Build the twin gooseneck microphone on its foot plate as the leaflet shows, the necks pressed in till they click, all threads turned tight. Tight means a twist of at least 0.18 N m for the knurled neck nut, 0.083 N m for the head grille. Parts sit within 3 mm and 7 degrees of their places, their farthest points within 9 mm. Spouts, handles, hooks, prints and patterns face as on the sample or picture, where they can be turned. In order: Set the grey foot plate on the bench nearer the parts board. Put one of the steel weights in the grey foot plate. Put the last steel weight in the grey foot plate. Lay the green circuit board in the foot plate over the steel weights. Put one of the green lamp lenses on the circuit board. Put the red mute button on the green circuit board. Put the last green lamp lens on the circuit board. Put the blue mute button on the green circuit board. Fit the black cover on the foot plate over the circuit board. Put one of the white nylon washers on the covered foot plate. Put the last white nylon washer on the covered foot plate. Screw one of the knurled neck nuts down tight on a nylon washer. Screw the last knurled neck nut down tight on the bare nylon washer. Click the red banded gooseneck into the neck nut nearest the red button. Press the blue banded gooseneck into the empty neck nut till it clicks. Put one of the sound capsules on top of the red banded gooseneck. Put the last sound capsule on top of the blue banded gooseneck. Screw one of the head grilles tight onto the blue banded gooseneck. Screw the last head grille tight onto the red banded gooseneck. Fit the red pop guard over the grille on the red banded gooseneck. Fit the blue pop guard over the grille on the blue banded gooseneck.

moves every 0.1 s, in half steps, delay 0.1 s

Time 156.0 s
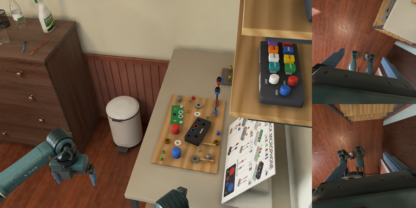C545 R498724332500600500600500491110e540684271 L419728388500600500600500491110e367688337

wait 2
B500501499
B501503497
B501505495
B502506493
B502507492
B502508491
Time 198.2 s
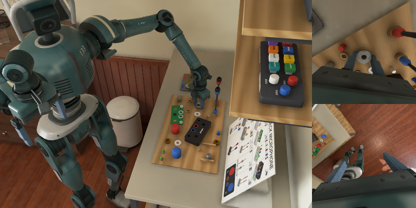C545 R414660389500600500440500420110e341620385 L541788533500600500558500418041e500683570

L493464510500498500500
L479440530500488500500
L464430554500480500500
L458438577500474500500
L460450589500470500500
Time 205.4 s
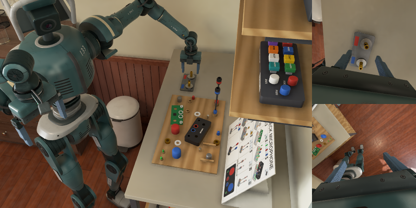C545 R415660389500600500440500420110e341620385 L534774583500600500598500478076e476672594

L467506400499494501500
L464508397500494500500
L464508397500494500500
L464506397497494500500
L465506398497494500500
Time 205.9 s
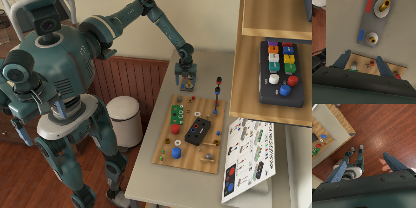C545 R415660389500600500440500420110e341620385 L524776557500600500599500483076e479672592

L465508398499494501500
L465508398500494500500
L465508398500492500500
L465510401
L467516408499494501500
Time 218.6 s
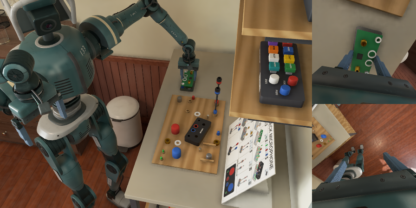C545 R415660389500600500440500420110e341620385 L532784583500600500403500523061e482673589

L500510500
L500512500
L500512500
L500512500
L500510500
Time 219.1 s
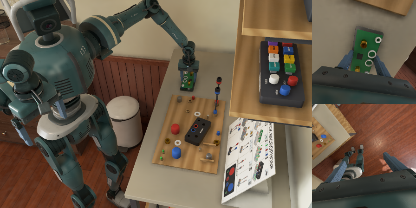C545 R415660389500600500440500420110e341620385 L532787583500600500403500523061e484675588

L499510501
L500500500
hold
hold
hold
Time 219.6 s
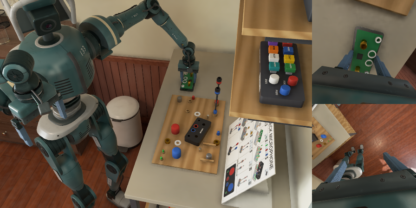C545 R415660389500600500440500420110e341620385 L532787583500600500403500523061e484675588

hold
hold
L499500501500500500511
hold
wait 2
L500494500
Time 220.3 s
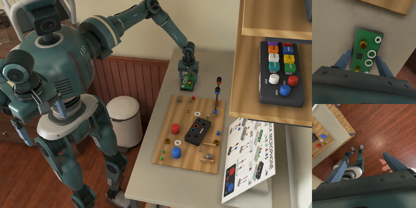C545 R415660389500600500440500420110e341620385 L532787583500600500403500523072e484675588

L500476500
L501456496
L498442487500502500500
L491438469500506500460
L483446441500510500460
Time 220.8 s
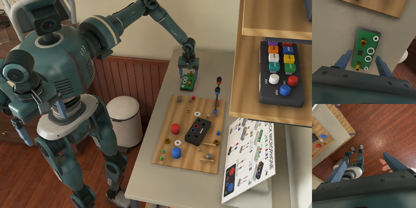C545 R415660389500600500440500420110e341620385 L532777581500600500403500524072e478669592

L474458415499514501460
L468470401499516501460
L468480398500516500500
L467488397500518500500
L467490394499518501500
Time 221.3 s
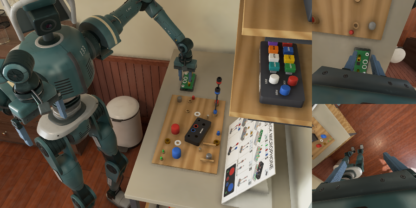C545 R415660389500600500440500420110e341620385 L524768558501600501407500537031e477667593

L467494394499518501500
L467496394499518501500
L467498394499518501500
L468500396500518500500
L468502396500518500500
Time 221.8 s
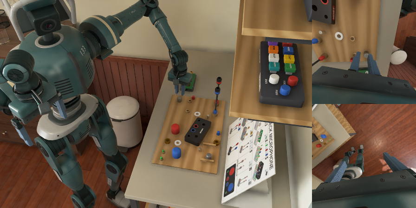C545 R415660389500600500440500420110e341620385 L515767531500600500415500552022e486675586

L467504394499518501500
L467504394499518501500e549542444
L467504397500516500500e550542432
L467506397500518500500e548544426
L465510396499518501500e543546419
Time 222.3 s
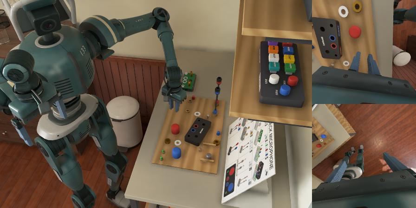C545 R415660389500600500440500420110e341620385 L507768503500600500424500565022e499687570

L468512396500518500500
L467516397500516500500
L467520397500516500500
L468526401500518500500
L471532407499516499500
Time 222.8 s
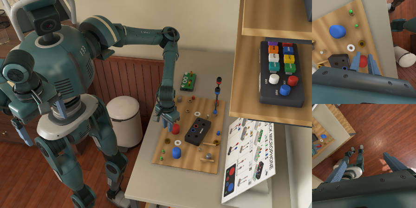C545 R415660389500600500440500420110e341620385 L498772476500600501435499576022e506699545

L474538421497514500500e502530418
L481538448499510501500
L493530473
L497516492
hold
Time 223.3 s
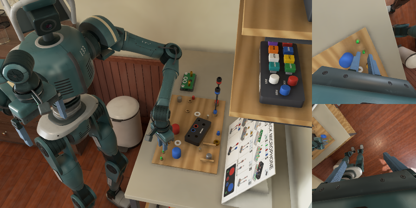C545 R415660389500600500440500420110e341620385 L493781461500600500443500582022e506705532

hold
L500510500
L500520503
L500526503
L500524500
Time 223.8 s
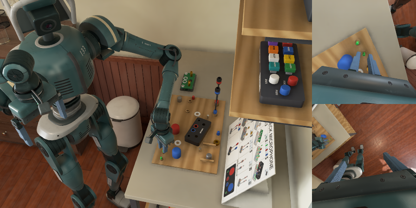C545 R415660389500600500440500420110e341620385 L493784461500600500442500582022e505706532

L500514500
hold
hold
L500500500500500500478
hold
hold
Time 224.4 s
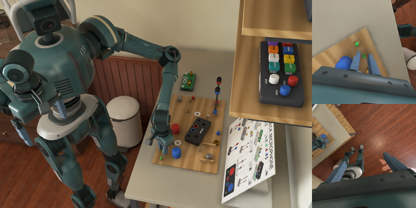C545 R415660389500600500440500420110e341620385 L493786461500600500442500582017e505707531

hold
hold
hold
hold
hold
L501482504
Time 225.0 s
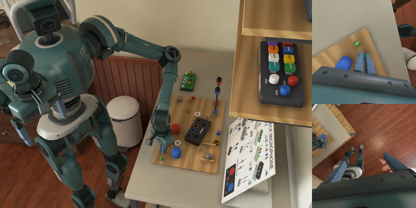C545 R415660389500600500440500420110e341620385 L493786461500600500442500582007e505707531

L503464511
L510452538500502500500
L519452566
L525458592500502500500
L526468602500504500500
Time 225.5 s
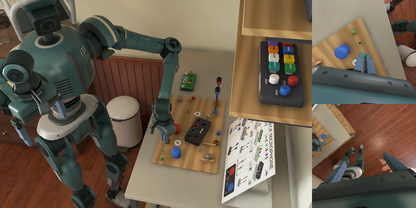C545 R415660389500600500440500420110e341620385 L497775474500600500443500582007e506700546

L528476606
L529482607500504500500
L528486609
L528488609501504499500
L530490609
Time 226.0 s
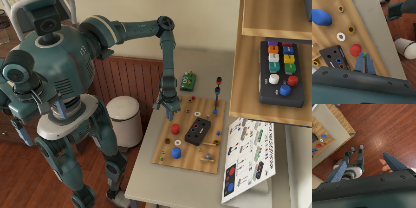C545 R415660389500600500440500420110e341620385 L504770502501600499446501584007e498687572

L530492609501504501500
L530494609
L529496610500504500500
L529498610
L529498610501504499500
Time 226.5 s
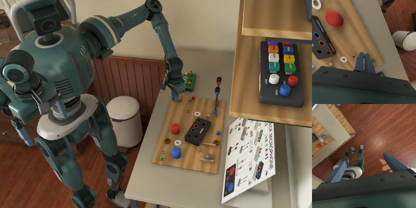C545 R415660389500600500440500420110e341620385 L512768531500600499449500586007e484673588

L529498610
L529500610501504499500e458470529
L529502610500504500500
L530504609500504500500
L529506610
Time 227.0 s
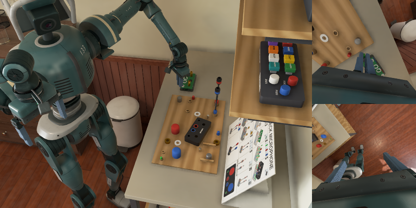C545 R415660389500600500440500420110e341619385 L520769560500600499452500588007e474665595

L529508610501504499500
L528512609
L528518609501504499500
L528526603500504500500
L525532595501504501500
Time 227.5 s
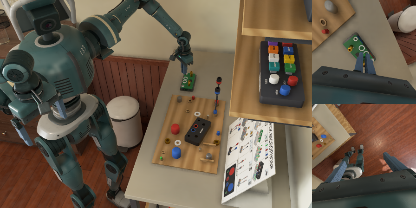C545 R415660389500600500440500420110e341619385 L527773588500600499454501589007e474666595

L520534568501504499500
L512532540
L504520518
hold
hold
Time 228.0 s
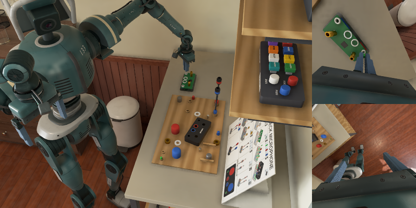C545 R415660389500600500440500420110e341619385 L530779599501600500455501590007e479670592

hold
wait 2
L499504496
L497508494
L499510496
L500510500
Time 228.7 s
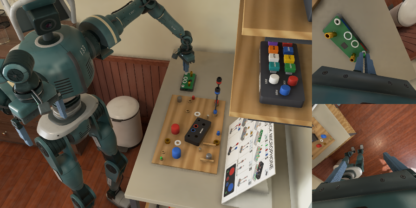C545 R415660389500600500440500420110e341619385 L530780598500600500455501590007e479670592

L501510501
L501508501
L500508500
L499510499
L500510500
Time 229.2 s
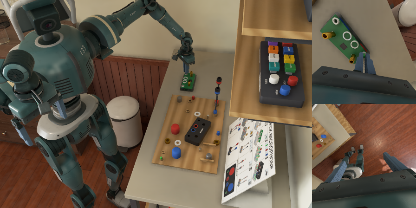C545 R415660389500600500440500420110e341619385 L530783598500600500455501590007e480672591

L500508500
hold
L500502500
hold
hold
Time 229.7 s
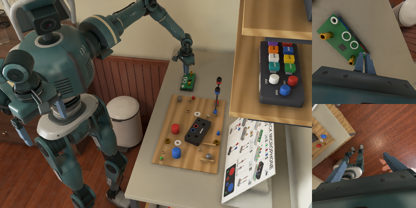C545 R415660389500600500440500420110e341619385 L530784598501600500455501590007e481672590

L500502500501500501511
hold
L500500500500500500500
L500500500
hold
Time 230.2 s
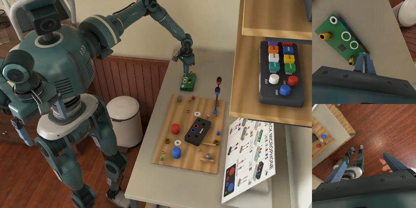C545 R415660389500600500440500420110e341619385 L530784598500600500455500590012e481673590

hold
hold
L500486500
L501470499500500500510
L503458486e473482519
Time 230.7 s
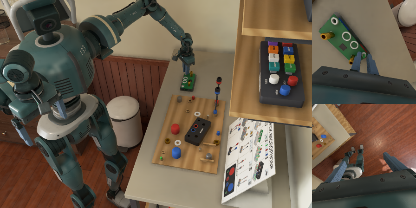C545 R415660389500600500440500420110e341619385 L530781598500600500455500589027e480671591

L503456466
L507466439
L511484415499502501500
L512498400
L512504394500502500500
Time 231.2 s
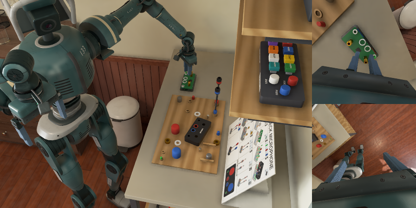C545 R415660389500600500440500420110e341620385 L532774581500600500456500590028e478669593

L512504394500502500500
L512504394
L513510398
L512516405499502501500
L507524431
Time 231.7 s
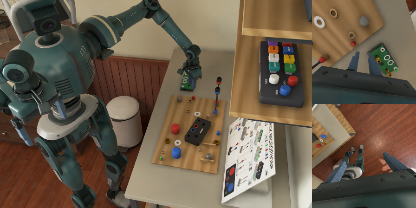C545 R415660389500600500440500420110e341620385 L535776554500600500458500591028e486675587

L504528459
L501522484
hold
L500500500
hold
L500500500
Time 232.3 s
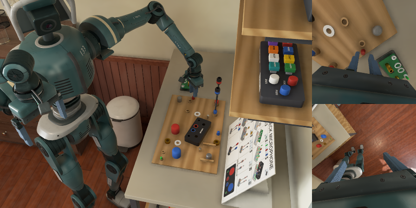C545 R415660389500600500440500420110e341620385 L535780548499600500458500591028e489679583

L500508497
L499518496
L499526496501500499500
L499526499
L500518500
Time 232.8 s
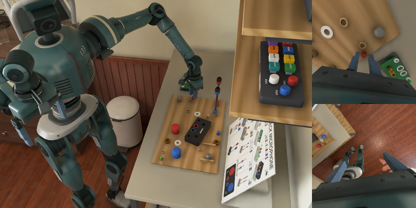C545 R415660389500600500440500420110e341620385 L535785548500600500458500591028e490681582

hold
hold
L499500499500500500481
hold
L500500500
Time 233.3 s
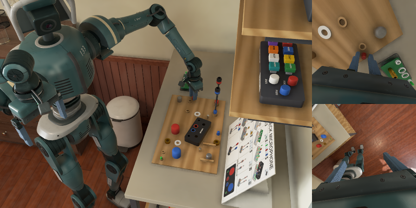C545 R415660389500600500440500420110e341620385 L535786548500600501458500591016e491681581

hold
hold
hold
L500484503500500500497
L499466510500502500497
L495450534500504500504
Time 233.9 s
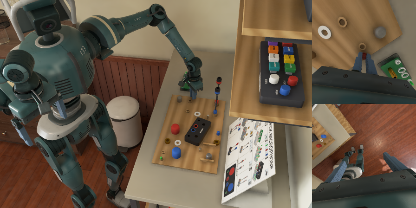C545 R415660389500600500440500420110e341620385 L535784548500600501458500591012e489679583

L491444558500506500500
L485448581500508500500
L482460592499510501500
L482480601499510501500
L482498601500510500500e466482523
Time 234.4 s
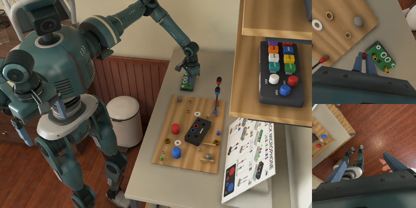C545 R415660389500600500440500420110e341620385 L532771566500600500464500593012e478669592

L484518596501510499500
L486530585501510499500
L488536561
L495534531501504501500
L497522511
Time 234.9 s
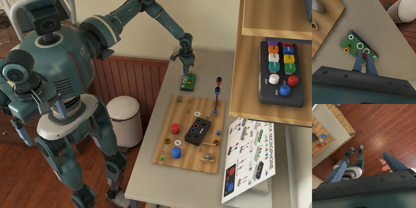C545 R415660389500600500440500420110e341620385 L528778587500600500471500596012e477669593

hold
hold
hold
L500502500
L500506500
L500510500
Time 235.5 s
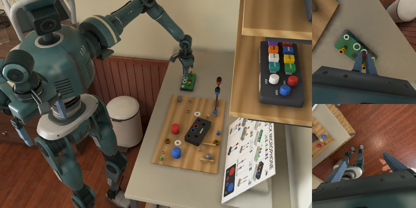C545 R415660389500600500440500420110e341620385 L528780588500600500472500596012e478670593

L500510500
L500510500
L500510500
L500510500
L500510500
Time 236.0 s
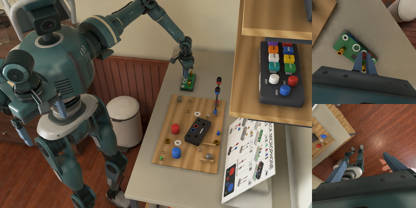C545 R415660389500600500440500420110e341620385 L528782588500600500472500596012e479671592

L500508500
hold
L500502500
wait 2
L500502500500500500510
hold
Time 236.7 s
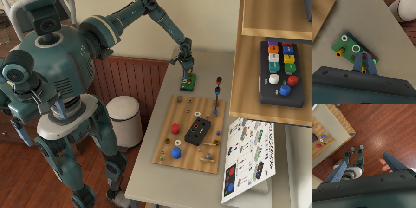C545 R415660389500600500440500420110e341620385 L528784588500600500472500596012e480672591

hold
hold
L500488500
L499470499
L496458487
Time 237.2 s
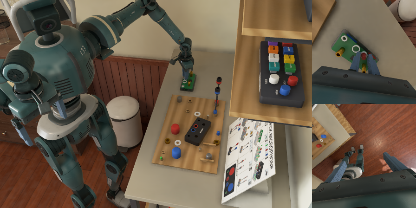C545 R415660389500600500440500420110e341620385 L528782588500600500472500596022e478670592

L490456465500502500500
L483466435
L475480408499504501500
L471492393499504501500
L469500388500504500500
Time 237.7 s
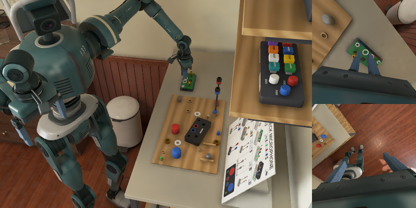C545 R415660389500600500440500420110e341620385 L524774573500600500474500597022e475666594

L468502387499504499500
L468502387497504500500
L469502388499504501500
L469504388499504501500
L469504388500504500500
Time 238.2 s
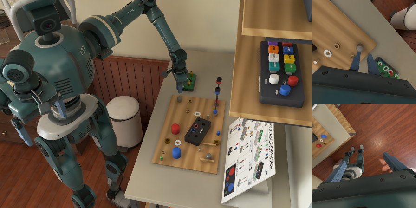C545 R415660389500600500440500420110e341620385 L516774543500600500478500598022e483672589

L471502390500506500500
L469502388
L469502388499504501500e550544443
L469502388499504501500e552540436
L471500390500506500500e550542426
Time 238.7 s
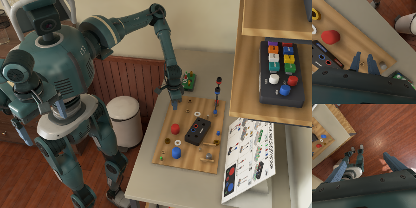C545 R415660389500600500440500420110e341620385 L508775514500600500482500598022e495684576

L468502390e546546419
L468502390500504500500e542544412
L471502390499504501500e536540409
L470502391499506501500e530536404
L468502390
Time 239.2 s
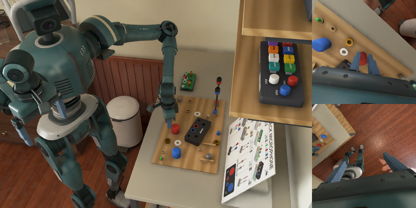C545 R415660389500600500440500420110e341620385 L499775485500600500486500599022e506695552

L469502388500504500500
L470506391500504500500
L471510396499506499500
L475518414
L484526442
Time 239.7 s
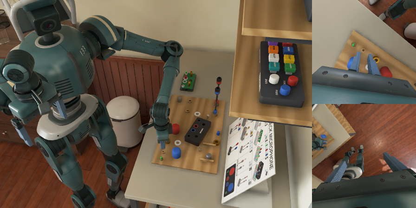C545 R415660389500600500440500420110e341620385 L491777457500600500491500600022e507703525

L493524470
L499514490
L500504500500502500500
hold
L500498500
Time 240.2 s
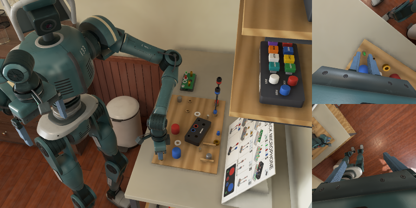C545 R415660389500600500440500420110e341620385 L490781451500600500492500600022e505706521

L503504500
L507512504
L506520506
L504524504
L500520500
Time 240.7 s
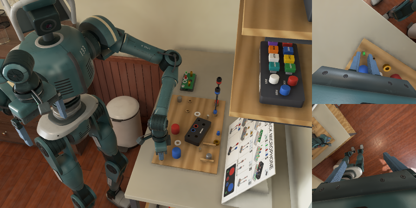C545 R415660389500600500440500420110e341620385 L491783452500600500492500600022e505707522

L500510500
L500502500
hold
L500500500500500500478
hold
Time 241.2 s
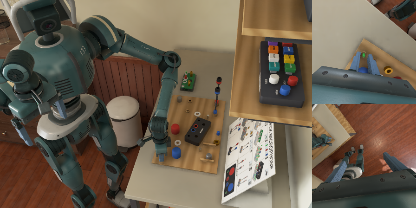C545 R415660389500600500440500420110e341620385 L491785452500600500492500600019e504707522

hold
hold
hold
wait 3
L500484503
L501466510
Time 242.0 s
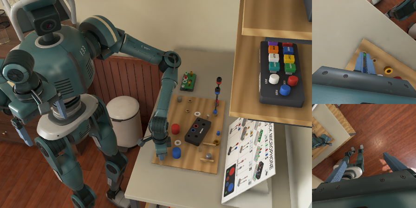C545 R415660389500600500440500420110e341620385 L491785452500600500492500600007e505707522

L510452535e516468538
L519448561e517460565
L525456583500502500500e512460585
L525466595500504500500e504462596
L526474602500504500500
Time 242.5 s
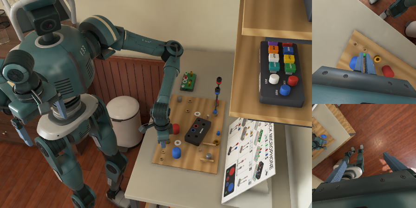C545 R415660389500600500440500420110e341620385 L495774466501600500493500600007e508698540

L528480603501504501500
L528486603501504501500
L529490604501504501500
L529492604500504500500
L529492604
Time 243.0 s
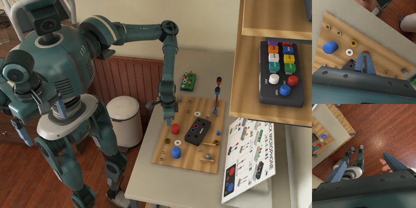C545 R415660389500600500440500420110e341620385 L502769493500600500496500600007e501688566

L528494606500504500500
L528496606
L529498604501504499500
L529500604
L529502604500504500500
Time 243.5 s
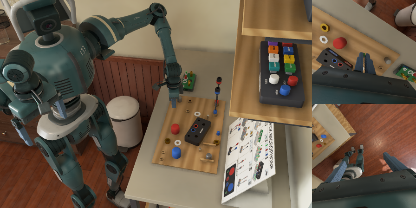C545 R415660389500600500440500420110e341620385 L510768521500600500500500600007e488676585

L529502604500504500500
L529504607
L529508604501504499500
L529514604e468482521
L528518603500504500500e473490516
